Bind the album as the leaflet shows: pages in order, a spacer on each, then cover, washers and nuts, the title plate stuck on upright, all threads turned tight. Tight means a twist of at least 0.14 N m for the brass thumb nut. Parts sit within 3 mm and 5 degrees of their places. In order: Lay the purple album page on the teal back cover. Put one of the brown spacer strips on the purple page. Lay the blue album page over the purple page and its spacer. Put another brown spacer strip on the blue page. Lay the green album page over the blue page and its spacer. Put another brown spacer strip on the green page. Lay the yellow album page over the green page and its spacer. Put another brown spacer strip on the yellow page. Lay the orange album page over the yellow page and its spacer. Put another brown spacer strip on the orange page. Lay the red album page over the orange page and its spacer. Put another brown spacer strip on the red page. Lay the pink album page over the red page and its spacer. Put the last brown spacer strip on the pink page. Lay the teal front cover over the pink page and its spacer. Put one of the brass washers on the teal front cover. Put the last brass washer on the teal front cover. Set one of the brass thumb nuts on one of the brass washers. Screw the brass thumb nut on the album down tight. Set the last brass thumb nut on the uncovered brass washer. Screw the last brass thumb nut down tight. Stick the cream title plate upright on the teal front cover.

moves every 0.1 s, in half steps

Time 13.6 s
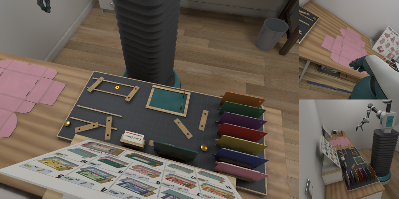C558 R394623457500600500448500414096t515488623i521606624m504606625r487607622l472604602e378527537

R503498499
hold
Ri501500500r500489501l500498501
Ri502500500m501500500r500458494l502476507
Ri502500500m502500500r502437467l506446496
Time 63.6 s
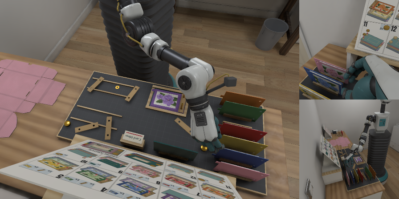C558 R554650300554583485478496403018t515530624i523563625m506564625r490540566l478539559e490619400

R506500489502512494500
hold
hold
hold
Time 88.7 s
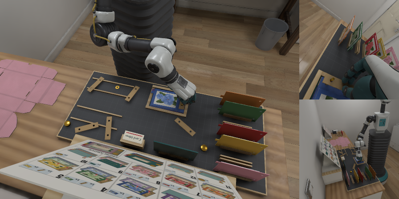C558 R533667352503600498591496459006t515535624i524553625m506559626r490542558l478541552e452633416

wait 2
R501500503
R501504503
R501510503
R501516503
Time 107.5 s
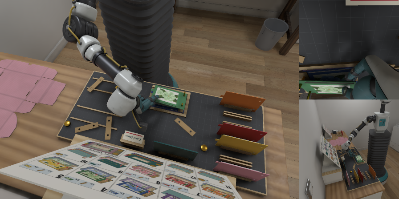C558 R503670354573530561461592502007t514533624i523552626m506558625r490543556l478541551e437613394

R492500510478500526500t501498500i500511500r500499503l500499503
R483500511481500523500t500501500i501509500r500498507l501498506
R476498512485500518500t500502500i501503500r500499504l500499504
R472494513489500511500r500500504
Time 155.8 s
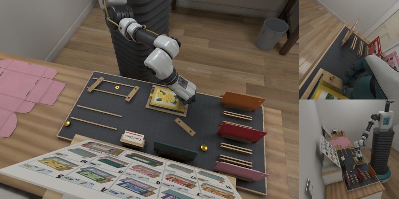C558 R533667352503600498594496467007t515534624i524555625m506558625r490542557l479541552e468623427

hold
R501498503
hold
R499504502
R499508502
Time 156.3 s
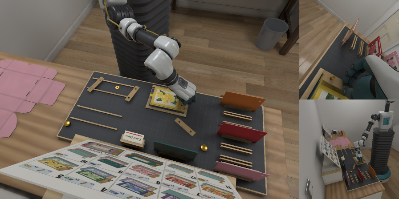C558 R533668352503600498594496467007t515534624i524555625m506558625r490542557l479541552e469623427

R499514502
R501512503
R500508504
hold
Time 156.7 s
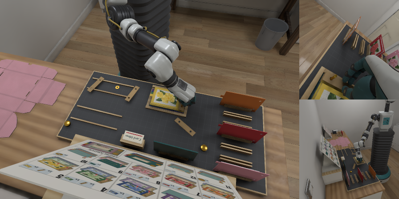C558 R533671352503600498594496467007t515534624i524555625m506558625r490542557l479541552e469623428

R499498504
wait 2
Rt500505499i499500500m500498499r500500501
Rt500501500i500504500m500501499r500498503l501499503
Rt500496501i500508501m500505500r500499503l500499503
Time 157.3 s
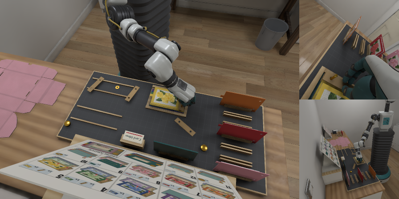C558 R533671352503600498594496467007t515535624i523555625m506559625r490542559l479541553e469623428

Rt500494501i501510501m500506500r500499507l500499506
Rt500494501r500499505
Ri500503500r500499505l500499504
Rr500500502
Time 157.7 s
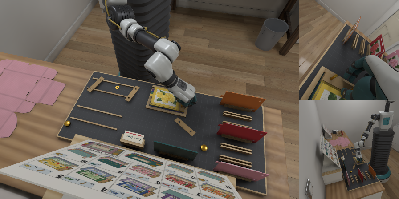C558 R533671352503600498594496467020t515530625i524565625m506564625r490540565l478539558e469623428

hold
R499494502
R499488502
R499476502
R500464504
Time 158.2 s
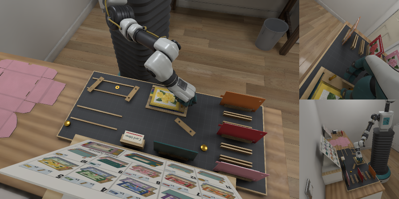C558 R533669351503600498594496467021t515529625i524565625m506565625r490540566l478539560e469623428

R500458504
R499458504
R499466502
hold
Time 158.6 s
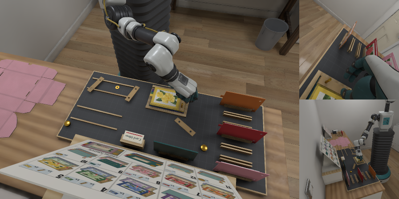C558 R533662352503600498594496467021t515529625i524565625m506565625r490540566l478539560e467622427

hold
hold
R505492504503508499500t500502500m500499500
R513486505504518495500i500498500
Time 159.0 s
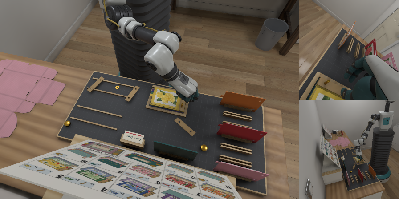C558 R533662352503600499594496466021t515529625i524565625m506564625r490540566l478539560e468622427

R522480504506528489500
R528478506507534486500i500499500
R532476506507536486500
R536476507507538486500
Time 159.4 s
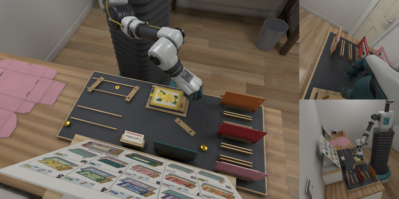C558 R540658352513599502582491444018t515531625i524563625m506564625r490540566l478539560e469624429

R536480507507540486500
R536482507507540486500
R534484506507540486500
R534486506508540484500
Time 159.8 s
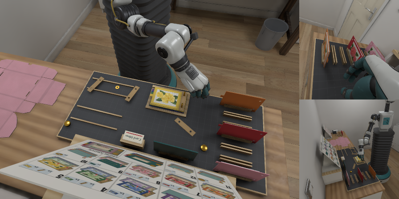C558 R547655353523597503563487424018t515531625i524563625m506564625r490540566l478539560e475626434

R534488506508540484500
R532488506508538484500
R532486506508538484500
R531484507508538484500
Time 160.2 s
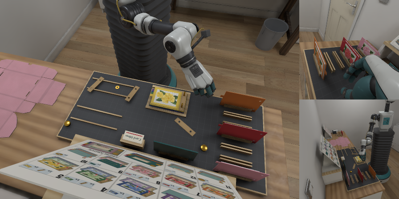C558 R553653353533594501543486411018t515531625i524563625m506564625r490540566l478539560e480628438

R533482510506540483500
R533480510506540483500
R534482511508540484500
R535482509508538484500
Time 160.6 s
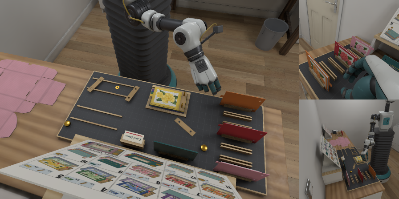C558 R560650354544590496513489402018t515531625i524563625m506564625r490540566l478539560e488628443

R533486508507538486500
R531490507506540485500
R532496506506540483500
R530502505506536483500
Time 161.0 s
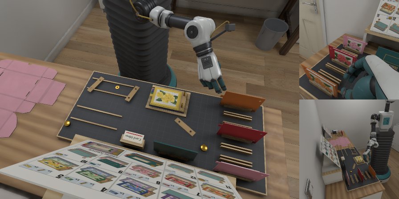C558 R567649355551585487486493401018t515531625i524563625m506564625r490540566l478539560e495626447

R527504502506530485500
R521504501504524489500
R512502502502514494500
hold
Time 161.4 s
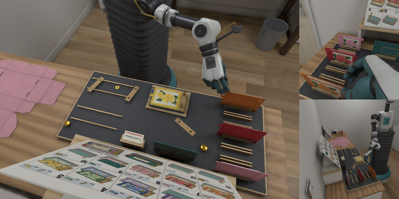C558 R571650354554582482472497404018t515531625i524563625m506564625r490540566l478539560e500624448

hold
hold
R504504501
R508512501
R515520499498500499500
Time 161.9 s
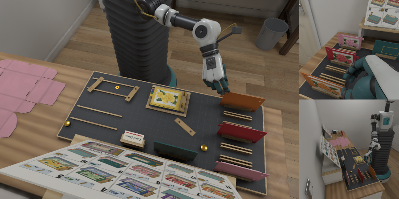C558 R571651354554582482472497404018t515531625i524563625m506564625r490540566l478539560e501623448

R520526497
R523530496
R523528496
R518524498499500502500
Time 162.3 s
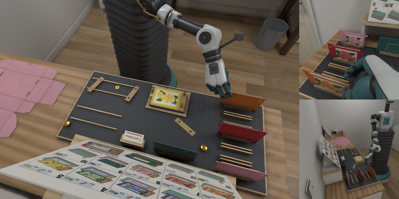C558 R576658353554582481472497404018t515531625i524563625m506564625r490540566l478539560e503621447

R513516499
R506508500
hold
hold
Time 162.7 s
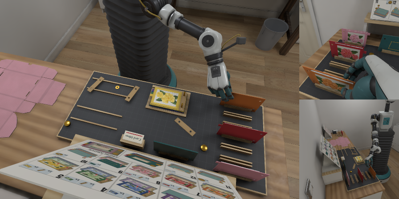C558 R577660352554582481472496404018t515531625i524563625m506564625r490540566l478539560e505619446

hold
Rt500506500i500495500m500495500
hold
Rt500506500i500495500m500495500
Rt500506500i500495500m500495500
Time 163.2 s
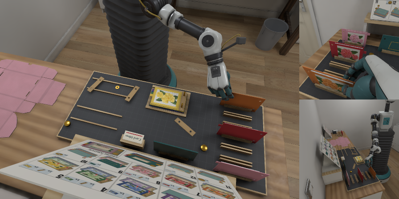C558 R577660352554582481472496404007t516536625i524559626m506559626r490540566l478539560e505619446

Rt499506500i500495500m500495500
Rt499506500i500494500m500494500
Rt500505498i500498499m500498499
Rt501510496i499497498m500497497r500500499l501501499
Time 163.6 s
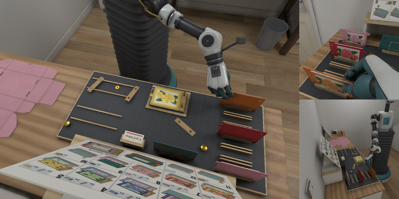C558 R577660352554582481472496404002t515538626i524555626m506555626r490540566l478539560e505619446

Rt501514494i498495497m500495496r500500497l501500497
Rt501514495l501500497
Ri499494498r500500497l501500497
Rr500500497l501501497
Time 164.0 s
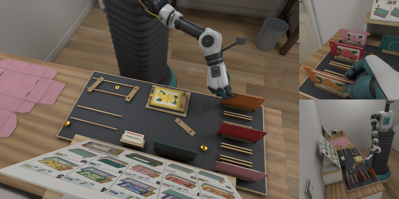C558 R577660352554582481472496404000t515540625i524556625m507556625r490540563l479539557e505619446

hold
R501492503499500497500t501512496r500500497l500500498
R499484502498500495500t501511496l500500498
R499472504496500492500m499495498r500501497l500500498
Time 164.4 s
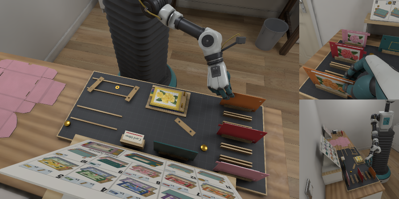C558 R578659352555581481472496404001t515540625i524556625m507556625r490540560l479540554e504619446

R497460503497500490500l500501498
R499454504499500491500r500501498
R499454502r500501498l500501499
R499464502499500497500
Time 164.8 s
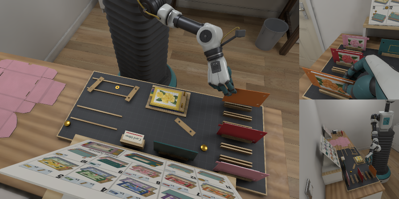C558 R577652352559578480472497404001t515540624i524556625m506556625r490541557l478541552e503621447

hold
Rt502510497r499501499l500501499
hold
hold
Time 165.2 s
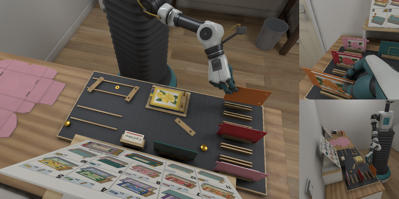C558 R577650352559578480472496404001t516540625i524556625m506556625r490542556l478542551e503621447

R500474504
R500452504
R501424503
R499414502
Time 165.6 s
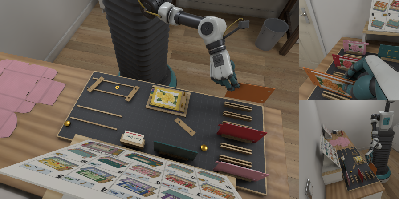C558 R578645352560578479472496404001t516540625i524556625m506556625r489542556l478542551e504620447

R499416502
R499432504
R500460504
R500482504
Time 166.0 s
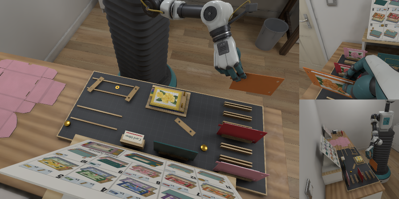C558 R577630352560578479472496404001t516540625i524556625m506556625r489542556l478542551e506618446

hold
hold
B502496500
B507486500
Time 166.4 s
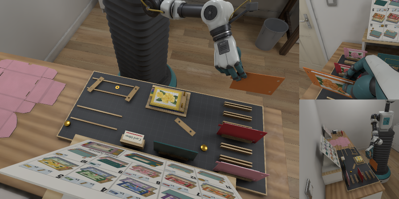C558 R577630352559578479472496404001t516540625i524556625m506556625r489542556l478542551e506618445

B513472499
B519459499
B523451499
B524449499
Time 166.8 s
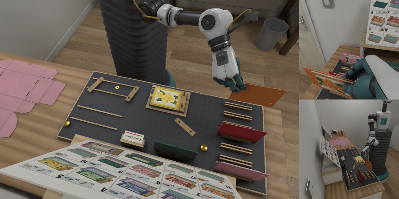C558 R572629336559578479472496404001t516540625i524556625m506556625r489542556l478542551e501618429

R501498498 B521454499
B517464500
B510479500
hold
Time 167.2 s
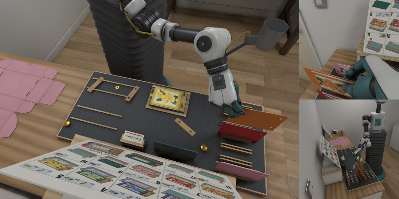C558 R567630318560578480472497404001t516540625i524556625m506556625r489542556l478542551e497618413

hold
hold
hold
hold
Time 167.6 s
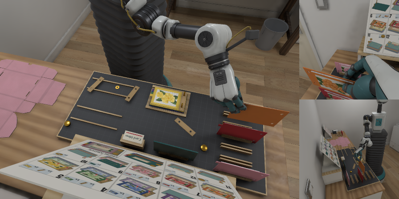C558 R568629321559578479472496404001t516540625i524556625m506556625r489542556l478542551e497618413

hold
hold
hold
hold
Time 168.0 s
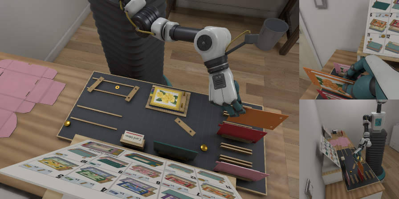C558 R567630319559578479472496404001t516540625i524556625m506556625r489542556l478542551e497618413

hold
hold
R488500504507500498500
R476504508517500496500
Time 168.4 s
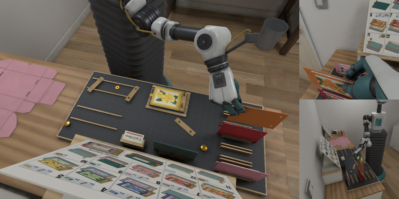C558 R567630320560578480472498404001t516540625i524556625m506556625r489542556l478542551e496618413

R460508515526500493500
R452512519533500491500
R449516523538498491500
R446518525540496491500
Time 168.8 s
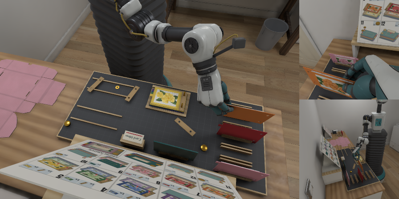C558 R559633323564577496472519406001t516540625i524556625m506556625r489542556l478542551e490621410

R445522528540496491500
R445522528540496491500
R444526530540496491500
R444526530541496492500
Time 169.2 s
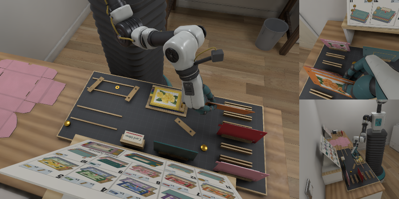C558 R548638329569571517476544414001t516540625i524556625m506555625r489542556l478542551e478624405

R445526528541496492500
R446526529541498492500
R446526529541498494500
R448524530541498494500
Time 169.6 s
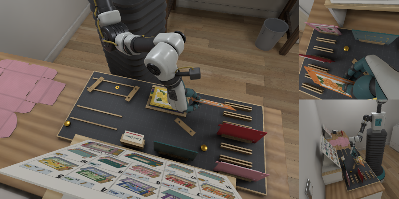C558 R538643335572559536480567429001t516540625i524556625m506555625r489542556l478542551e464625400

R448524530541498494500t502511496m500496499r500501500
R446526529541498494500
R443526526540498491500
R441526525540500491500
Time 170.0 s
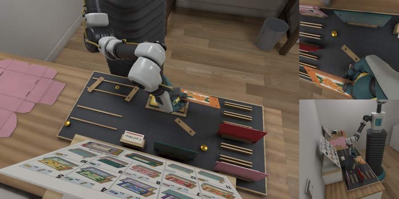C558 R528648341574544551485585449001t516540625i524556625m507556626r490543556l478542551e449624395

R440526524540502491500
R437526526541502494500
R436528527541500492500
R438528528540500491500
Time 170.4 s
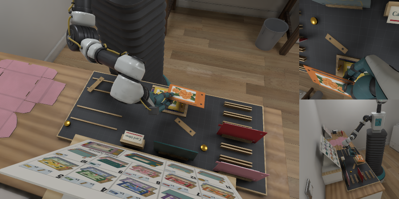C558 R516653346576525560489596474001t516540625i524556625m507556626r490543556l478542551e435620393

R439528531540502491500
R441526531537502492500
R450520530532502495500
R463514525525500496500
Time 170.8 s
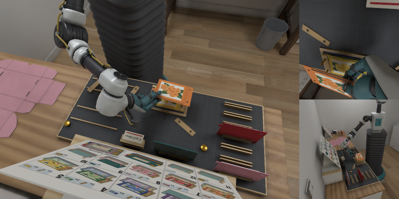C558 R505658352578506562494600498001t516540625i524556625m507556626r490543556l478542551e426617393

R479506516514500497500
hold
hold
hold
hold
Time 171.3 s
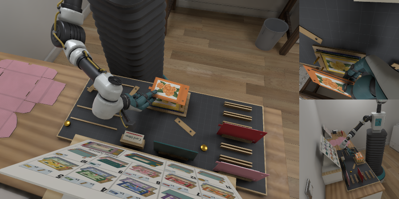C558 R503659354578500562496600504001t516540625i524556625m507556626r490543556l478542551e425617393

hold
R502498501
hold
hold
hold
